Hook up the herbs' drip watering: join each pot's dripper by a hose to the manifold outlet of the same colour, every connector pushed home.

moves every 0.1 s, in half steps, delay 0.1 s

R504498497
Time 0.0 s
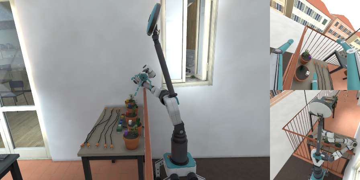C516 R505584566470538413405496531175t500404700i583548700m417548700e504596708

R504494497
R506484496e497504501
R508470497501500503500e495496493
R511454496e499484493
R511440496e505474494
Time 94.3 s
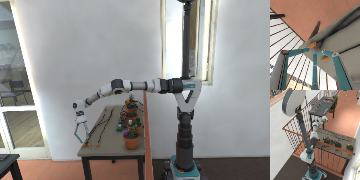C516 R394676525523590463591493541017t500469699i506503700m494503699e464575546

R528492507486460493500
R523492507491472496500
hold
hold
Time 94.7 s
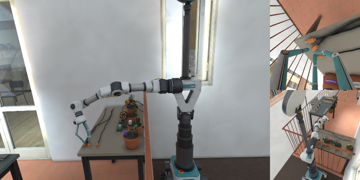C516 R397675526534587464580493560017t500469699i506503700m494503699e462581553

hold
hold
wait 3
R515494501
hold
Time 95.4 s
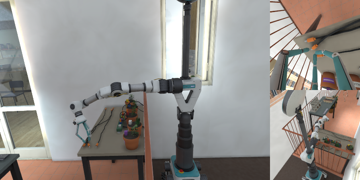C516 R398675526535586464579494561017t500469699i506503700m494503699e462581553

hold
hold
hold
R515504501498508499500
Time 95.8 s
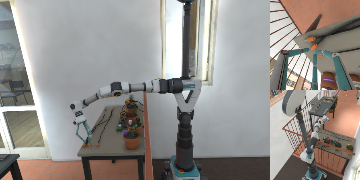C516 R398675526535587464579494561017t500469699i506503700m494503699e462580552

R521510502498516499500
R526520502499526502500
R527526504499530502500
R525534503499524502500
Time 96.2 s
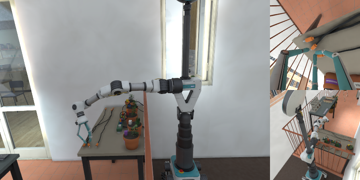C516 R400678525530586459586494551017t500469699i506503700m494503699e464575547

R518536504500516500500
R512532503
R507524504
R505514503
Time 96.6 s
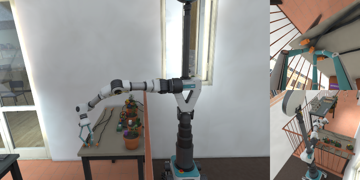C516 R402683525527586457589494545017t500469699i506503700m494503699e464575547

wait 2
Rt500499500i500499500
Ri501499500
Rt500498501
Rt500502500i498498500m502499500
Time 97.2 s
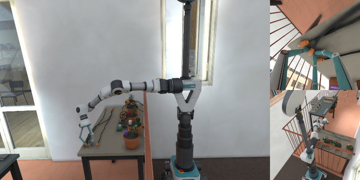C516 R402684525527586457589494545016t500470699i505503699m494503700e464576547

Rt500504500i497498500m504498500
Rt500505500
hold
R508498502t500505500
Rt500505500
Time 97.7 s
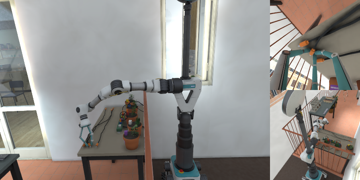C516 R401684525527586457589495545012t500474699i504502700m494502700e464576547

R508496502t500505500
R506484501t500515495i480489490m521489489
R506470501t500531488i462478476m540478475
R506456501t500536484i455474468m546474468
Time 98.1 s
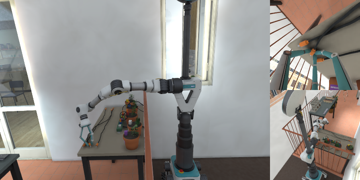C516 R401683525527586457589494545007t500479698i503501699m496502699e464574547

R505452503t500528489i462479476m539478476
R505462503
hold
Ri462478476
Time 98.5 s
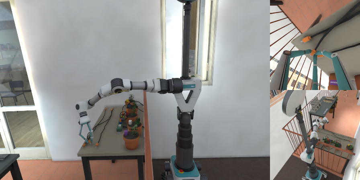C516 R402677526527586457589494545006t500480697i503502699m496503699e465571545

hold
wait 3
R502496501
hold
R502498501
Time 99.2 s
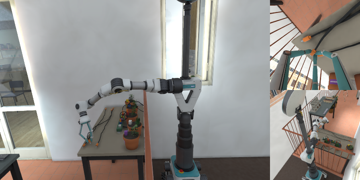C516 R401677525527586457589494545006t500480697i503502699m496503699e465571545

R504498502
hold
hold
R506488501504502500500
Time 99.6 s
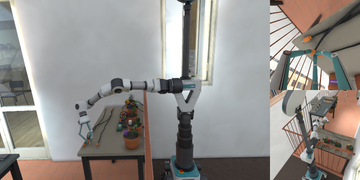C516 R401677525527586457589494545006t500480697i503502699m496503699e465572545

R508478502509504500500
R513458502518508500500
R517440502524514501500
R526422502533518501500
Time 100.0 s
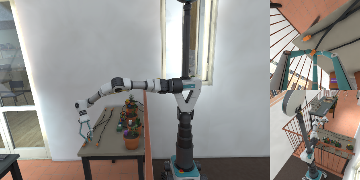C516 R402673526526589463591491541006t500480697i503502699m496503699e468567539

R536412504540520500500t500529489i460477473m541476473
R545410509545522500500t500533487i455474469m545473469e558450417
R554414513545524500500t500537484i451472464m549471464e563458417
R561420517545524500500t500539482i449471461m551470461
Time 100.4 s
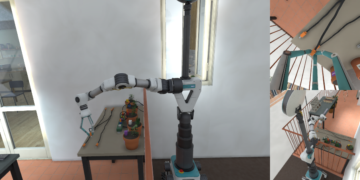C516 R408660528522596481595483527006t500480697i503502699m497503699e478557525

R569426518546524498500
R575434519546522498500t500538483
R579442521546522498500
R583448525547522499500
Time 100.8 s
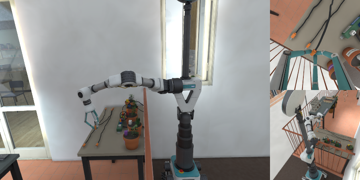C516 R419649532522598502597478510005t500481697i503502699m497503699e491553511

R585454526547524499500
R587460527547524499500
R589466528546524498500
R589470528546524498500
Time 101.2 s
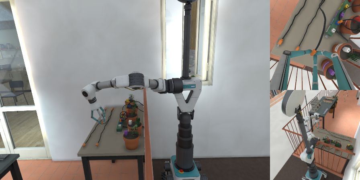C516 R432643538523594524597478491005t500481697i503502699m497503699e504555498

R591474529546524498500
R591480527546524498500
R592484530546524498500
R592486530546524498500
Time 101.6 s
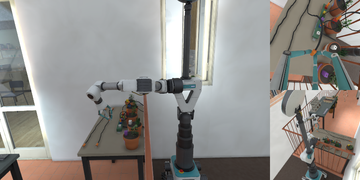C516 R446639543528586543595482473005t500481697i503502699m497503699e516563489

R591490532546524498500t500533486i454472466m547472466
R591494532547524499500t500532487i455473468m546472468
R593498532547524499500t500525491i462478476m538477476
R595502533545522500500
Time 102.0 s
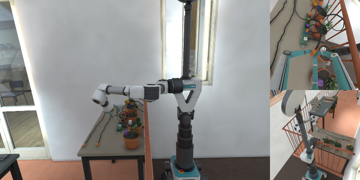C516 R461637549535573559590490458006t500480697i503502699m497503699e525574483

R595508533543522499500
R592514534536518500500
R586518533530516499500e539556488
R569518527519510498500
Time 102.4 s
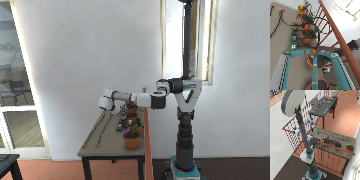C516 R476639555542559569585501447006t500480697i503502699m497503699e534585480

R552514521512506499500
R531508513
hold
hold
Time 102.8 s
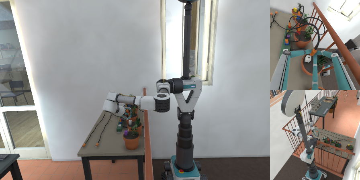C516 R483640557544556570584503445006t500480697i503502699m497503699e538588479

hold
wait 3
R499498502
hold
hold
